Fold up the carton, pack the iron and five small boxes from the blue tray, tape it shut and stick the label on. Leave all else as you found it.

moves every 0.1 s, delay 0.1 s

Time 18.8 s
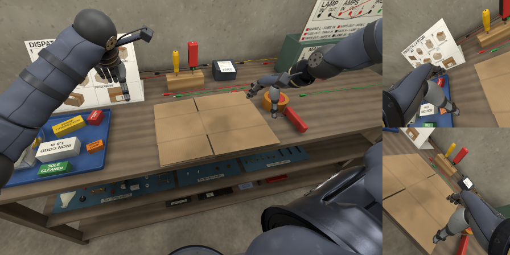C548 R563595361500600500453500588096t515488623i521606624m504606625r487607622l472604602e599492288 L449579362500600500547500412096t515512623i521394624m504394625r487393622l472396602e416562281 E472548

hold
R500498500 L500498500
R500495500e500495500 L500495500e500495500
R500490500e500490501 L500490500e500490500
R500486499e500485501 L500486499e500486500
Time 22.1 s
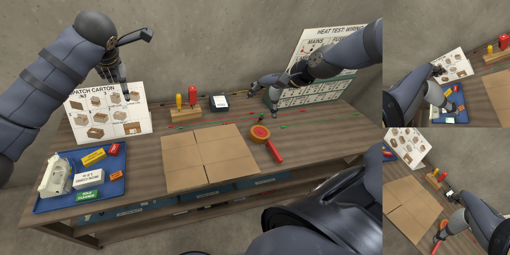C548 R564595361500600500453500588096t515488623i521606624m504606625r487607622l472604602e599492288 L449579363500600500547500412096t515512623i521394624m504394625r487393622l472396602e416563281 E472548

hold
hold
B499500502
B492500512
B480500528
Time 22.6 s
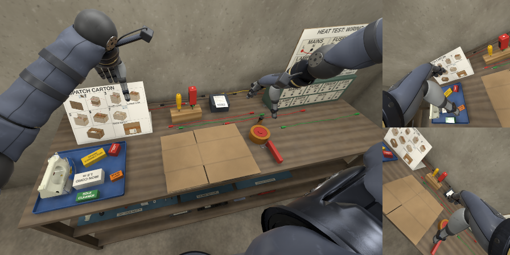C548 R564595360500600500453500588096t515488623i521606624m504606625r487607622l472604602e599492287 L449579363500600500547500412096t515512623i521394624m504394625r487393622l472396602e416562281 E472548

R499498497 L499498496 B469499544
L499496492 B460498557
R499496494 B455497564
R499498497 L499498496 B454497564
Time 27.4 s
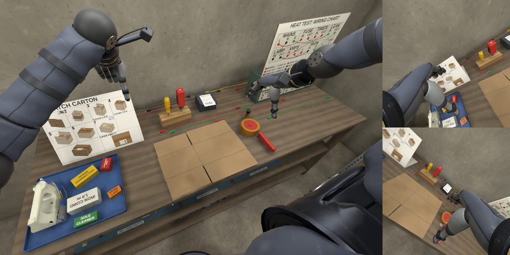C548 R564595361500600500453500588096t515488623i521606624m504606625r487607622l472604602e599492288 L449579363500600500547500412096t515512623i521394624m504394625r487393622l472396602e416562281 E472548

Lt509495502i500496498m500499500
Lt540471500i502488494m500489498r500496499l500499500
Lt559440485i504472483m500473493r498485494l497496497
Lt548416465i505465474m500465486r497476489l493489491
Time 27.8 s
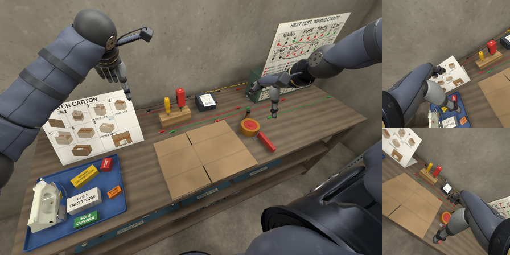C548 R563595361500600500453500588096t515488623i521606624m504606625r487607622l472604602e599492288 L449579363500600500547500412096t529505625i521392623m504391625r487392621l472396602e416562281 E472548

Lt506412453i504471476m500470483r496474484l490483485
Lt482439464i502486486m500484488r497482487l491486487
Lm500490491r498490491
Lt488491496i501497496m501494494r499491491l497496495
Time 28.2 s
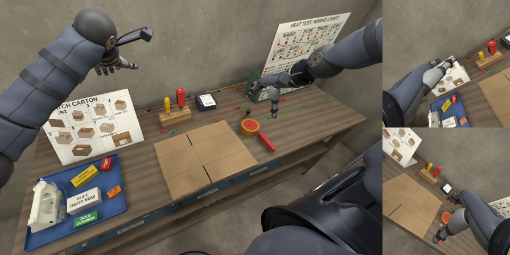C548 R563595361500600500453500588096t515488623i521606624m504606625r487607622l472604602e599492288 L449579363500600500547500412035t569406579i526359600m504353608r484364606l463383593e416562281 E472548

Lt494497499i501497496m501495495l498496496
Rt509505502i500504498m500501500
Rt540530500i501512494m500511498r500505499l500501499 Lm500499499r500499499l499496495
Rt559560485i504528483m500526493r498515494l497504497
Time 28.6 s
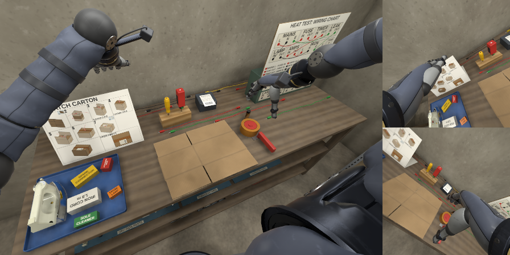C548 R563595361500600500453500588096t517489623i521606624m504606625r487607622l472604602e599492288 L449579363500600500547500412029t556397575i527359600m505347602r482355598l460379588e416562281 E472548

Rt548584465i505536474m500535486r497524488l493512491
Rt506587453i505529476m500530483r496526484l489518485
Rt482561464i502513487m501518488l491516485
Ri501504496m501511489r498510492
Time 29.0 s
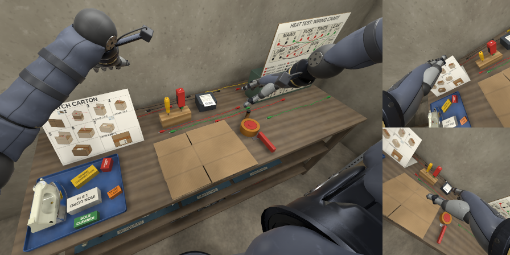C548 R563595361500600500453500588054t579572593i526639602m504642613r485631611l466614595e598492288 L449579363500600500547500412028t555396575i527359600m505347602r482355597l460377585e416562281 E472548

Rt488510495r499508492l498503496
Rt494503500i501502497m500503496r499506493l499501498
R499500500t497501500i500501498l499500499
R497499503501500501500t499501499l500500499
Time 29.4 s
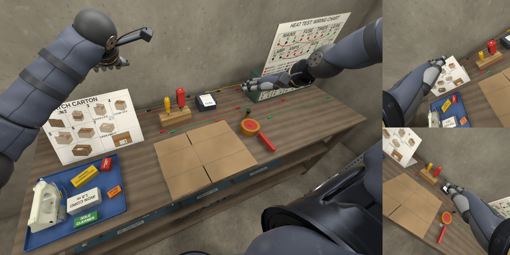C548 R563595361500600500453500588030t557603575i527643598m505653602r483643599l461621587e599492288 L449579363500600500547500412028t555396575i527359600m505347602r482355597l460377585e416562281 E472548

R495498507503499503500t498501499l500500499
R491498510506499505500t497501499l500500499
R489497514508499506500t500500499l499503496
R486495518509499507500l499504495
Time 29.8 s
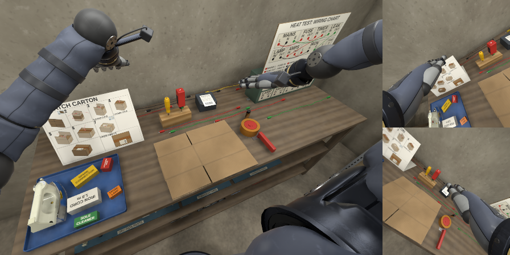C548 R561594364496600505452494588029t554604575i527643597m505653602r482645597l461619590e601494288 L449579363500600500547500412029t555396575i527359600m505347602r482355597l460377585e416562281 E472548

R484492522511500509500t502500500
R484490525513501510500
R484488528515503511500e521529508
R486486530516505512500e522534509
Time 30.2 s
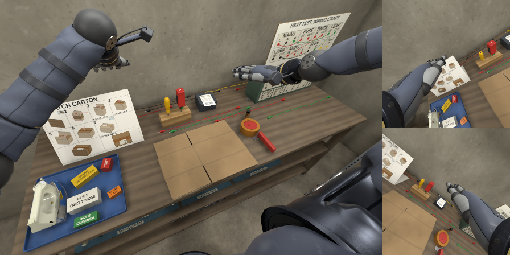C548 R554591374483596521454473585030t556604574i527643597m505653602r482645597l461620589e607502291 L449579363500600500547500412029t555396575i527359600m505347602r482355597l460377585e416562281 E472548

R489484531516506512500t501500500e522538509
R492483532516509511500e520542510
R497483532516512512500e517545511
R502484531514514512500e515549511
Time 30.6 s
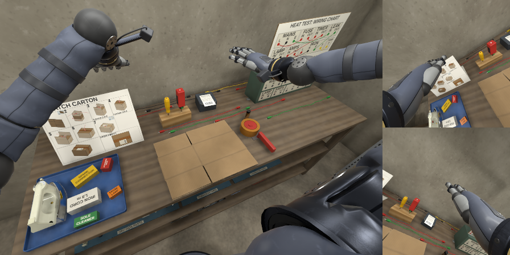C548 R548584389470584545470447579030t557604574i527643597m505653602r482645597l461620589e616518296 L449579363500600500547500412029t555396575i527359600m505347602r482355597l460377585e416562281 E472548

R507487530512517511500t498500500e512552511
R512494527509520510500e507554512
R516500524505521510500t499500500e503556511
R519507520500521509500t498501500e499557511
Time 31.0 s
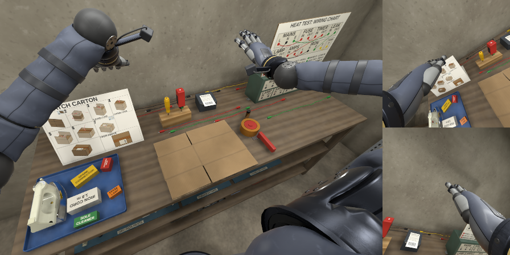C548 R551577403472569567500430572031t558603574i527643597m505653602r482645597l461620589e622540301 L449579363500600500547500412029t555396575i527359600m505347602r482355597l460377585e416562281 E472548

R519516515496522508500t500501500e494558510
R516524509492521507500t498501500e488558510
R511533503487519507500t501500500e484556509
R508540498483517507500t499500500e479554508
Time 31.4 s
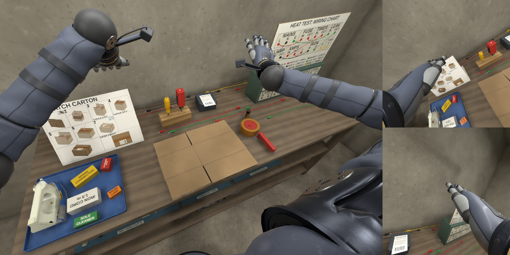C548 R560584410486570570532437570030t556604574i526643597m505653602r482645597l461620589e619565305 L449579363500600500547500412029t555396575i527359600m505347602r482355597l460377585e416562281 E472548

R506541496480515508500e476550507
R514540497475517515500e475541507
R519536496472516522500e478530506
R516531493474512525500e483521503
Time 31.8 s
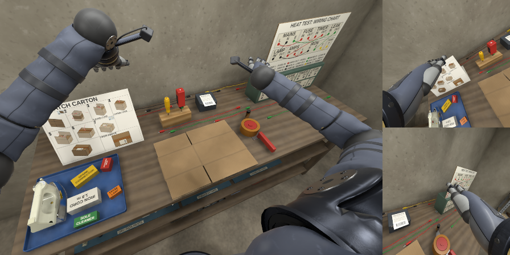C548 R565603408488587547559468574029t555604574i526643597m505653602r482645597l461620588e610587308 L449579363500600500547500412029t555396575i527359600m505347602r482355597l460377585e416562281 E472548

R510526490477508525500e486517502
R504520488479505525500e488515502
R498515487481503524500e489512502
R494511487483501523500e489511501
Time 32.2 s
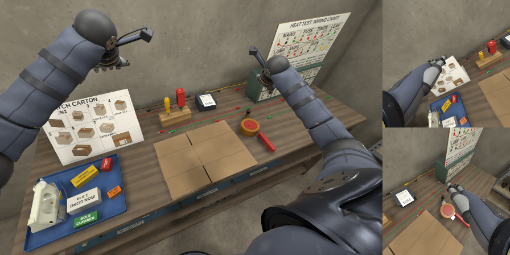C548 R568615403457589516571522567030t555604574i526643597m505653602r482645597l461621588e603595309 L449579363500600500547500412029t555396575i527359600m505347602r482355597l460377585e416562281 E472548

R493508487486500522500e490510500
R492505488489499520500e492509499
R493503489491498517500e494507500
R494501491493498514500e495506500
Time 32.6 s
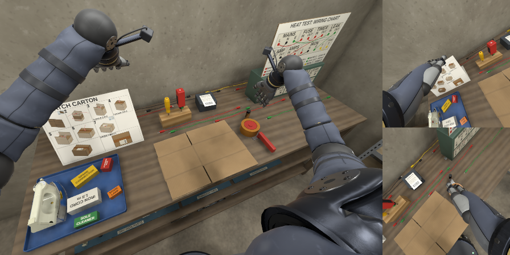C548 R564619397429570499557558558030t555604574i526643597m505653602r482645597l461621588e599600308 L449579363500600500547500412029t555396575i527359600m505347602r482355597l460377585e416562281 E472548

R495499494495499511500e495505500
R497499496497499508500
R498499497498499504500
hold
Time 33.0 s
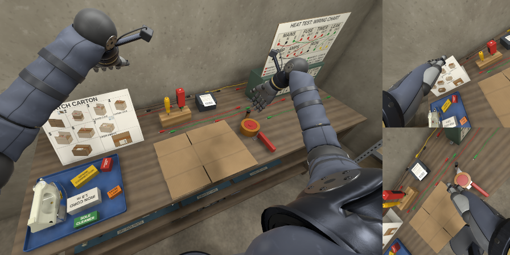C548 R561618393417555491543573554030t555604574i526643597m505653602r482645597l461621588e596602308 L449579363500600500547500412029t555396575i527359600m505347602r482355597l460377585e416562281 E472548

R500500500500500501500
R500500500
hold
R500503500 L501502500500499499500
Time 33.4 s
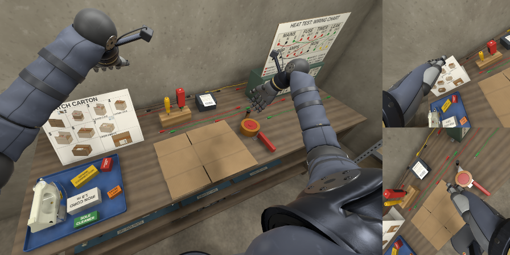C548 R561618393417554491542573553030t555604574i526643597m505653602r482645597l461621588e596602309 L449579363500600500547500412029t555396575i527359600m505347602r482355597l460377585e416562281 E472548

R500523500 L505516498500493494500
R500544500500500499500 L510531497501486488500
R500553500 L513538498501484485500
R500553500 L513538498501484485500
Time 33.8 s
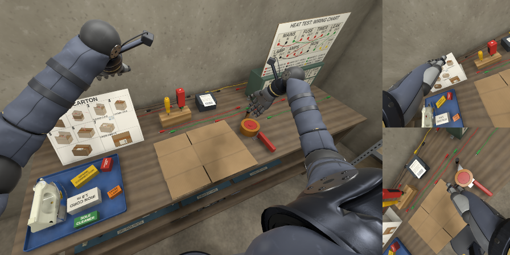C548 R561628393417555491542573553030t555604574i526643597m505653602r482645597l461621588e595606307 L452586362510600501556495418029t555396575i527359600m505347602r482355597l460377585e417568280 E472548

R500553499 L513538497501483485500
R500550499 L512537496501483485500
R500530499 L512537496501483485500e505529490
R500509500 L513538496501484485500
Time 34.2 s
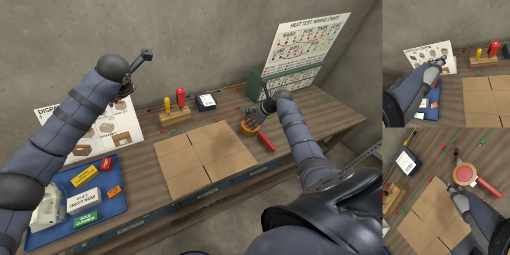C548 R561651393417555490542573553030t555604574i526643597m505653602r482645597l460621588e591611303 L458603361531595508573481434029t555396575i527359600m505347602r482355597l460377585e420582277 E472548

L513538496501484485500
L513538496501483485500
Rl500502498 L513538496501483485500
L514538496501484485500e506524485
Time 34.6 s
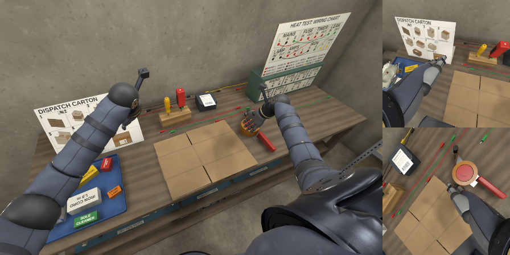C548 R561654393417555491542573554030t555604574i526643597m505653602r482645597l460621587e590612303 L465619360549585520581464454029t555396575i527359600m505347602r482355597l460377585e424596272 E472548

Rl500500499 L514538496501484485500e502519486
Rl500500499 L513539495501483485500e506522484
L513539495501483485500e512525482
L514538496501483485500e511521483
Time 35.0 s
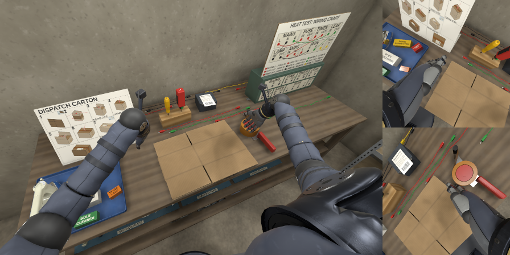C548 R561654393417555491543573553030t555604574i526643597m505653602r482645597l461622586e590612303 L471636359560572535580445474029t555396575i527359600m505347602r482355597l460377585e427606265 E472548

L515538496502483485500e508517485
L514535496501485486500e506514487
L508521497500491492500e503508492
L502506499
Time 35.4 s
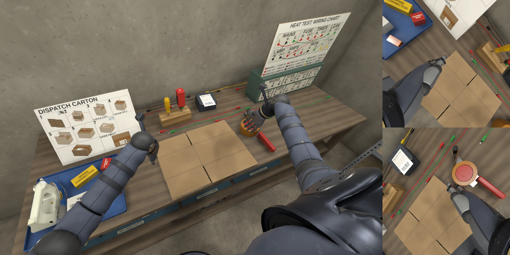C548 R561654393417555491543573553030t555604574i526643597m505653602r482645597l460623585e590612303 L478652358564557552569428492029t555396575i527359600m505347602r482355597l460377585e431614258 E472548

hold
L500500499500500500500
R500503499 L500503500
R499518499 L502519500e500500500
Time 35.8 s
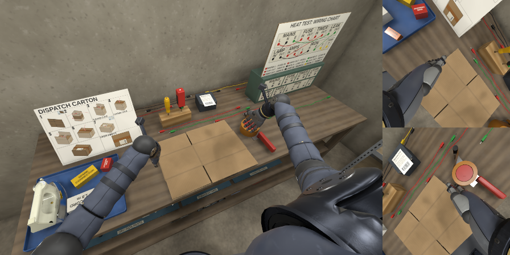C548 R561654393417555491543573554030t555604574i526643597m505653602r482645597l460623585e590612303 L479654358564555554568427494029t555396575i527359600m505347602r482355597l460377585e431615258 E472548

R498534500 L504535501e500498502
R497537500500499500500 L502539501e500496504
R497534500 L502534501e500494506
R499528500 L501528501e501494507
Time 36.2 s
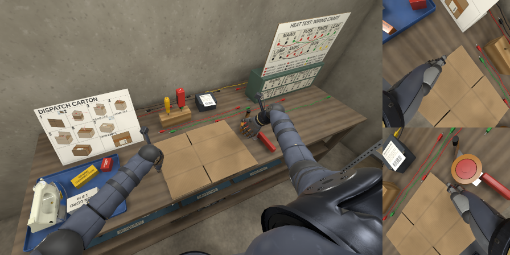C548 R561668393417555490542573554030t555604574i526643597m505653602r482645597l460623585e587614303 L480669358564555554568427494029t555396575i527359600m505347602r482355597l460377585e432614259 E472548

R498522498 L502522500500499500500e502495507
R495512497 L505512501e504495507
R491504496 L508503503e507495507
R489500495 L510500504e510497505
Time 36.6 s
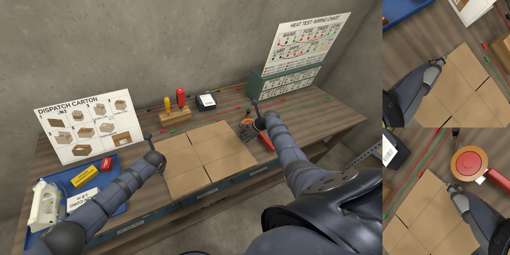C548 R559675393417555490542573554030t555604574i526643597m505653602r482645597l460623585e583615305 L482676359563555555568427494029t555396575i527359600m505346602r483355597l460377585e433612262 E472548

R490499495 L510500504e511500503
R496496497499498504500 L507498502502502497500e503503498
R500492498497496508500r500499502 L504495499503503493500
R502490499496496510500 L502494498503504491500m500504505r500505506
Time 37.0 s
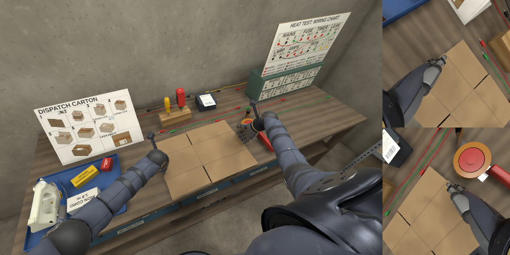C548 R557674391416553488539574554031t555604574i526643597m504656598r482648593l460623585e583616303 L484676360565554554567426493030t555396575i527359600m505343598r483351593l460377585e435612263 E472548

R502490499495496510500r501497504 L502494498504504491500m499505506r499506507
R501489499496496509500r501494507 L502495499504503493500r499507508
R501489499496496508500r501493508 L503496500503502495500m499506507r499506507
R500489499496496508500m500494508r500494508 L505497500502502495500m500507508r500507508
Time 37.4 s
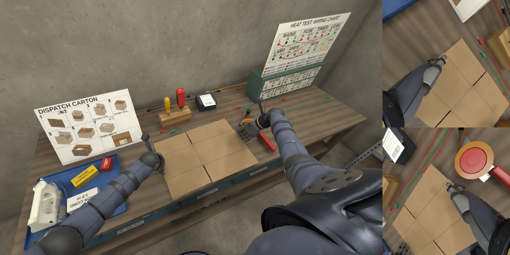C548 R559669391411543482528581552032t555604574i526643597m504658596r482649592l460623585e583612308 L483674359570547553561422488030t555396575i527359600m504343598r482352593l460377585e431613260 E472548

R499488499497496508500m500493509r501492510 L505497500502502495500
R499488499497497508500m500492510r501491511 L504497500503502495500m500507509
R498486498496497508500m500490512 L504497500503502494500m501508509r501508509
R496480497496496509500m500489512r501490511 L501497498503502493500m501509510
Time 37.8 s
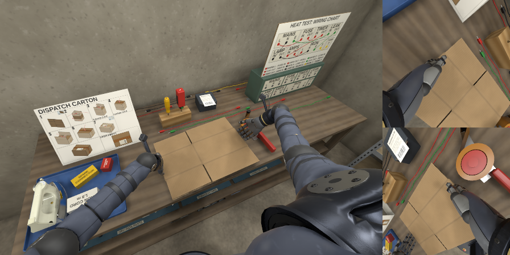C548 R561663391409534476519585550032t555604574i526643597m504658597r482648594l460623585e583607314 L482674358572545553559420486030t555396575i527359600m504344598r482352594l460377585e429613259 E472548

R493472496496496509500m500488513r501490511 L499498497503502493500m501510510r501508509
R488465494495496510500 L499498497503503493500m500509510r500508509
R484461491495495512500m500489512r500491510 L501498497503503493500m500509510r500509509
R479460488495493515500m500488513r500491510 L503498498503503493500m499509510r500509510
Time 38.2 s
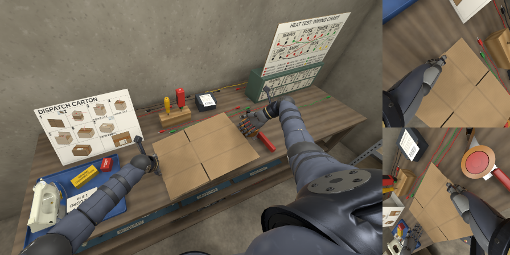C548 R560651391408527472511587548031t555604574i526643597m505656599r483646596l460623585e585605314 L479673357575541552556419484029t555396575i527359600m505345600r483354595l460377585e426614257 E472548

R474463485495493516500m499488513r500490510 L504498499503503492500m499510511
R466468481497494515500m499486515r500491510 L506497499503503491500
R459475475500494514500m498485516 L507498499504503491500m498512513r499512513
R452485470503496513500r498488513 L510498500504504490500r499512514
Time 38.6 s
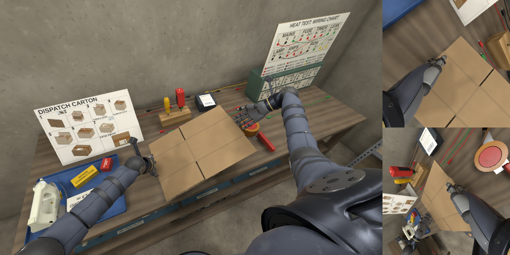C548 R553634386407518468500587550033t555604574i526643597m506660594r484649592l460623585e586608311 L474673355576541552555418483031t555396575i527359600m506342596r483351592l460377585e422614255 E472548

R448494466506497512500 L514497501504504489500r498513515
R447505463509497512500m496480523r496485518 L516497502504504488500m498517519r498515517
R447514462510498514500m496478526r496482522l499499501 Lm497519522r498517520
R456517468513500514500m497479521r496483517l499500501 L517499502504504488500m498519519r499517517
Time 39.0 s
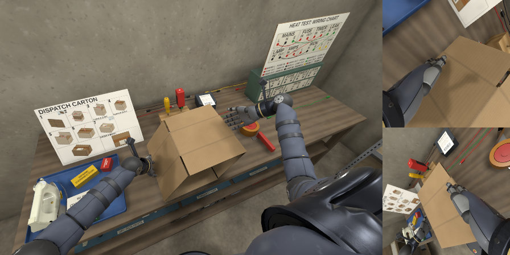C548 R536630375406523474500573568029t555604574i526643597m509652603r483644599l461623585e584621295 L475672355577538551553417481030t555396575i527359600m504344599r482353595l460377585e421614254 E472548

R468523471514501511500m489485513r498493505 L511499501m499517515r500514512
R476521477516502510500m494490507r500505495 Lm501512510r501508506
R481520479516503508500m497495503r501509492l500500499e483511457 L502498499503501497500r501506504
R488519487513503506500m499499500r501509492l500501498e496504471 L493502490507500500500m502506504r502504502
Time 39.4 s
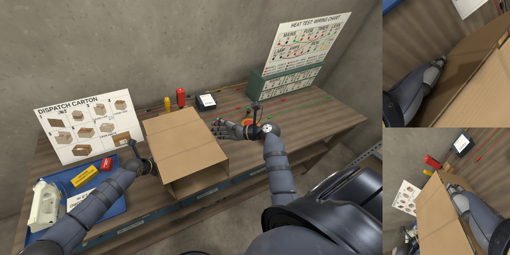C548 R524638363403518484496552585022t555604574i526643597m502637616r481637605l460623585e572632272 L478672355581531550547414478023t555396575i527359600m502358613r481368609l460377585e422615253 E472548

R495519495508501504500m499503498r501505495e499501486 L487504482512500503500t500499499m502502501r501494495
R499518500506500503500m499505496l500501498e498501495 L488503481516500506500m502493494r501489491
R501516501507500504500m500507495e499500495 L493498483519500508500m501488491r500488490
R502513499507500504500m500506496r500501499e501500495 L499494484521500509500t501501500m500488489
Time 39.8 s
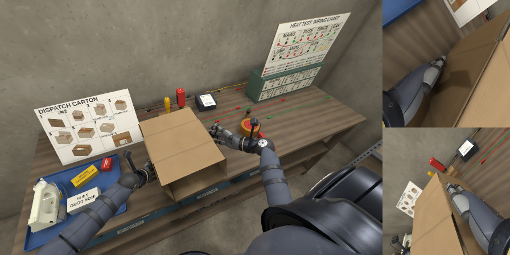C548 R522646361402514489495539592024t555604574i526643597m502643612r482644598l461622587e571633264 L474673349579526555552423462022t556396574i527359600m504358612r483362604l460377585e419619244 E472548

R503510497507500503500m501505496e501500496 L502491485522500509500m500492492r500496496
R502509497507500503500m501503497e500500497 L502491487522500509500t500500501r500497497
R501510498507500504500m501501498l499502498e499500498 L502492489522499509500m500498498
R501511498507500504500m501503496e498501499 L503494491522499509500
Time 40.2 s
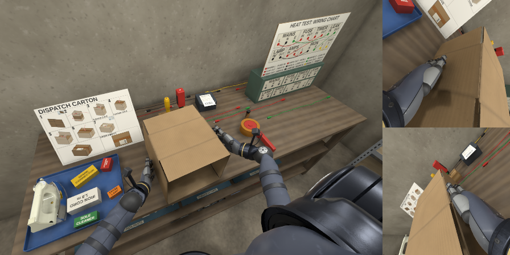C548 R523650361401510490493528596027t555604574i526643597m504648609r482645597l461621588e571634262 L474668343576518562561448440029t556396574i527359600m504347602r483356598l460377585e424629227 E472548

R502512498508500503500m500503495l499502497e497501500 L504496493522500509500
R502512498508500503500m499504494l500502498e496500502 L505497493522500509500
R501511499507500503500m499504494e496500504 L505498493520499508500
R500507499504500502500t499500501m500504494l500499500e498501503 L503499495512499504500
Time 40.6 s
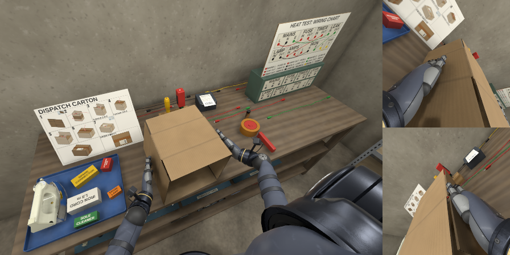C548 R524655360401506492493515599028t555604574i526643597m504649607r482645597l460624584e570634262 L475666339575508566566480428028t555396575i527359600m504347602r483355597l460377585e443635216 E472548

Rl500499501
L499500500501500500500
hold
Rt501500500m500499500
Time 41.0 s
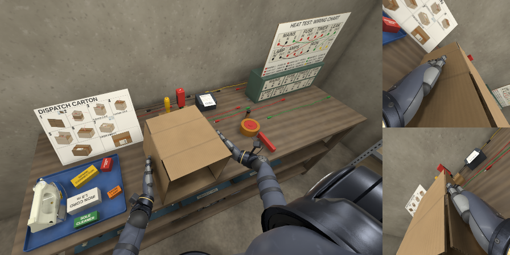C548 R524656360400505492493513599028t554604574i526643597m504650606r482645597l460623585e569634262 L476666338574505567567487427028t555396575i527359600m504347602r483355597l460377585e451636214 E472548

hold
Rm500504495 Lr499500501
R496504500500498500500t501499500 L499503499500499500500
R489510499500496500500t502499501e504499509 L498508496500496500500
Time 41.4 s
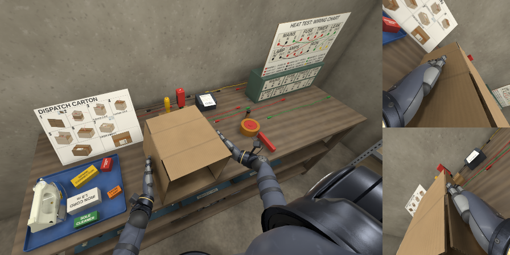C548 R523657360401505491492513599028t556604574i526643597m504650606r482645597l460623585e569634263 L475666338574505568568487427028t555396575i527359600m504347602r482354597l460377585e451636214 E472548

R487511499500496500500t501499501e506498509 L501509496500496499500r500501500
R491507498t497500502m500499500 L507505501
R493504498t494501502 L512502506r499501501
R493503497t493502503m500502497 L516501508r498503503
